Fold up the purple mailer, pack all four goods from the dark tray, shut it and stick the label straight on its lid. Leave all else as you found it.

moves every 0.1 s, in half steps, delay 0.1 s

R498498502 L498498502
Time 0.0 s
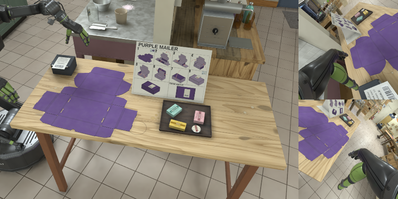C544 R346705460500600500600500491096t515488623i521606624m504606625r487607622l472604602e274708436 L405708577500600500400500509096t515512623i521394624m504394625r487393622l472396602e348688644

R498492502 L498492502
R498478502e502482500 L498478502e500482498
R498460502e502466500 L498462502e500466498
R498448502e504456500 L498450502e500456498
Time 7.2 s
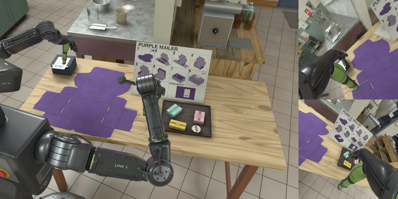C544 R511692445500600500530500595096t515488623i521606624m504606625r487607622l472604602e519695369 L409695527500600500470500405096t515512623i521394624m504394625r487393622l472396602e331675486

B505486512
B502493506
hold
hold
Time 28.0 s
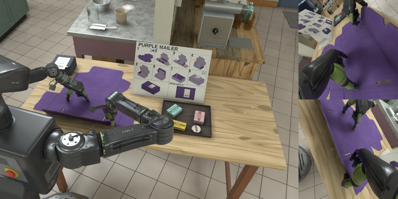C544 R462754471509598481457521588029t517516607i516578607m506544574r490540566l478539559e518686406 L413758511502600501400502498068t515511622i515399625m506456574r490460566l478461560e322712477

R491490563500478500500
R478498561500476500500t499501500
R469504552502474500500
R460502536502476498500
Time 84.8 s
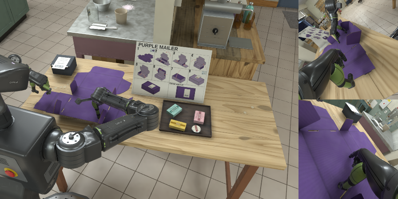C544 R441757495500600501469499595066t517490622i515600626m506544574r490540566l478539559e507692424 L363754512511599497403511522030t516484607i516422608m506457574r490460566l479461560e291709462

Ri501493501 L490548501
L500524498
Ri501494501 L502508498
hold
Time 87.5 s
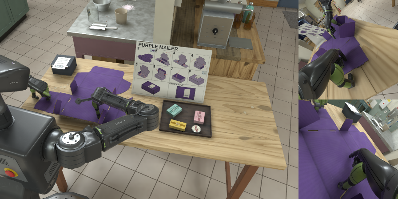C544 R442757495500600501469499595066t517490622i516600625m506544574r490540566l478539559e507692424 L364761512510599498403510522030t516484607i516422608m506457574r490460566l479461560e292711462

Ri501491502 L517498494
L514498497
L508496497
L506490497t499499500
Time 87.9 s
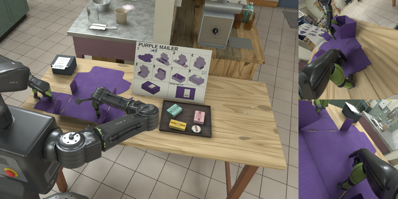C544 R441757495500600501469499595066t517490622i516600625m506544574r490540566l478539559e507692424 L366761511510599498403510522031t516485607i516422608m506456574r490460566l479461560e293712463

L506484497
L506476497t499498499e496486504
L506472495
L510468495t499497499
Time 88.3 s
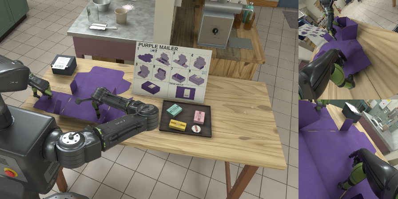C544 R441757495500600501469499595066t517490622i515600625m506544574r490540566l478539559e507693424 L366757511510599498403510522031t516485608i516422608m506457574r490460566l479461560e292710463

L512466495t499497499
L514464497
L516466496t499497498
L517468494t499497498
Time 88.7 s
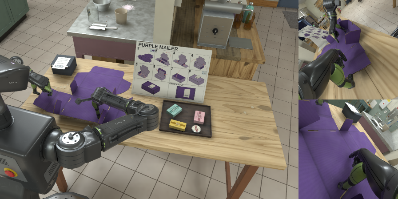C544 R441757495500600501469499595066t517490622i515600625m506544574r490540566l478539559e507693424 L368750511510599498403510522030t517485607i516422608m506457574r490460566l479461560e293708464

L519468494
L519470494
L521472494
L517470494t500501500
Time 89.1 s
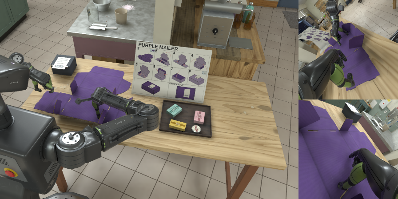C544 R442757495500600501469499595066t517490622i516600625m506544574r490540566l478539559e507693424 L372744510510599498403510522027t516482606i516422608m506457574r490460566l479461560e294706466

L517472494t500502501
L521472494
Rt501501501 L525470491
L529468491
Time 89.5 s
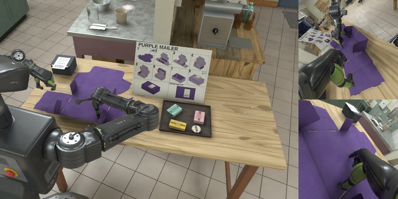C544 R442757495500600501469499595066t517490622i516600625m506544574r490540566l478539559e507693424 L376738509510599498403510522029t516483607i516422608m506457574r490460566l479461560e296705468

L535468490
Rt501501500i501492502 L545464487
Ri500492502 L555464484
L565464483e537488524
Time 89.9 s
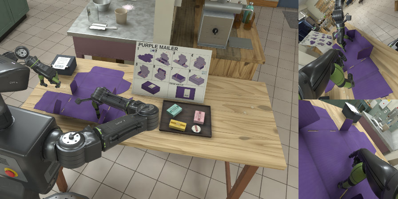C544 R441757495500600501469499595066t517491623i515599626m506544574r490540566l478539559e507692424 L385731507510599498403510522029t516484607i516422608m506457574r490460566l479461560e301703472

Ri500492501 L570470480e543488526
Ri501493501 L576478480e549492525
L576482480
Rt502501500i501493501 L553474486
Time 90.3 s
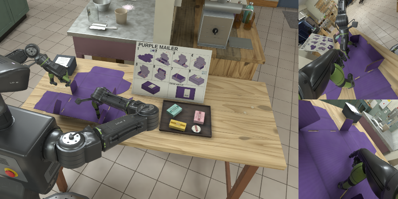C544 R441757495500600501469499595066t517491622i515600625m506544574r490540566l478539559e507693424 L401726503510599497403510523029t516484607i516422608m506457574r490460566l479461560e311701477

Ri501493502 L525464493
L512458495
Ri500491502 L510462495
L506476497
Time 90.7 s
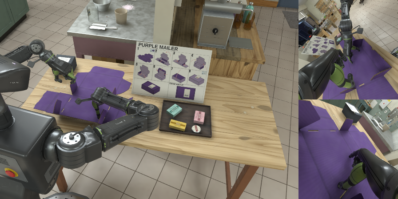C544 R441757495500600501469499595066t517491622i515600625m506544574r490540566l478539559e507692424 L405719502510599498403510522029t516484607i516422608m506457574r490460566l479461560e315698480

Ri501491502 L502490500
hold
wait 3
L498500498
hold
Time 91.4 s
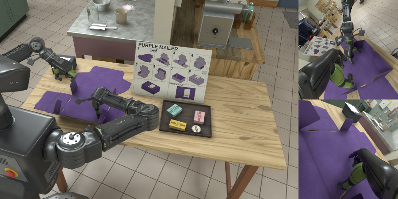C544 R441757495500600501469499595066t517491622i515600625m506544574r490540566l478539559e507693424 L406717502510599498403510522029t516484607i516422608m506457574r490460566l479461560e316698480

hold
L500498498
hold
Ri500492502
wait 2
Ri501493501 L496488502
Ri501494501 L488480505
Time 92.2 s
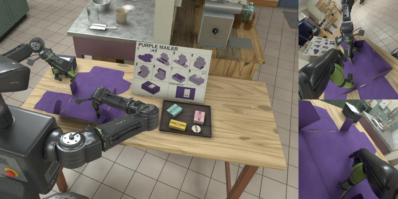C544 R441757495500600501469499595066t517491622i515600626m506544574r490540566l478539559e507692424 L405718502510599498403510522029t516484607i516422608m506456574r490460566l479461560e315697480

L465490512
Ri501494501 L439516517
L416548521
L402574523
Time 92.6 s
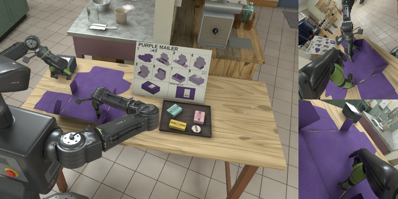C544 R442757495500600501469499595066t517491622i515600625m506544574r490540566l478539559e507692424 L396718505510599498403510522029t516484607i516422608m506457574r490460566l479461560e307699476

Ri501493502 L396590521e429526455
Ri501492502 L401592519e437522454
Ri501491502 L409598518e449524457
Rt501501500 L421604514e464526464
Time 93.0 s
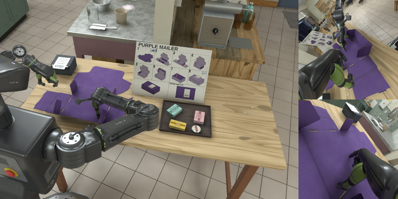C544 R442757495500600501469499595066t517491622i515600625m506544574r490540566l478539559e507692424 L374738510510599498403511522029t516484607i516422608m506457574r490460566l479461560e294705466

L441600510e479526474
L461586508
L482562504
L496536498
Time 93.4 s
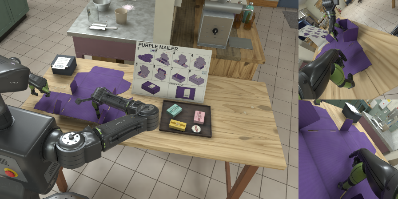C544 R441757495500600501469499595066t517490622i515600625m506544574r490540566l478539559e507693424 L362758512510599497403511522029t516484607i516422608m506457574r490460566l479461560e291710462

L502514498
hold
hold
hold
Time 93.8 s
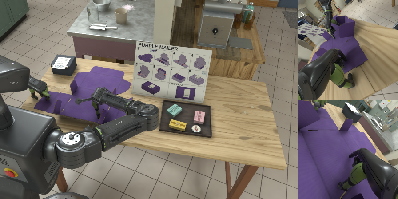C544 R441757495500600501469499595066t517490622i515600625m506544574r490540566l478539559e507693424 L362761512510599498403510522029t516484607i516422608m506457574r490460566l479461560e291711462

hold
hold
L504498498t501501500
hold
hold
L500498500
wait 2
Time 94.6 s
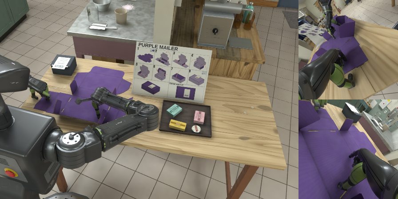C544 R441757495500600501469499595066t517490622i515600625m506544574r490540566l478539559e507693424 L362761512510599498403510522030t516484607i516422608m506456574r490460566l479461560e292711462

Lt499500500
hold
Rt501501501
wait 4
Rt500501500
hold
hold
hold
Rt501501500
L506498497
L514496497
